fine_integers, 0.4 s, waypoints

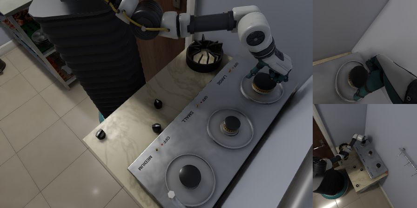R 657 -380 142, 2 0 -100, 97 -25 2, 72, tips 15 -12 123, 15 106 124, 6 44 75, -10 40 66, -21 39 60. Base. Camera 307 -798 683, -7 53 -84, 100 -2 -9
65714,-37992,14234,24724,19135,222,7168,1481,-1213,12297,1515,10557,12373,641,4352,7460,-981,3981,6615,-2123,3900,5970,0,0,0

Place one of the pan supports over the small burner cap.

64216,-35746,15246,21912,22265,341,4696,1478,334,12458,1467,8623,12573,658,4347,7415,-985,3984,6621,-2054,3932,5907,1,1,1
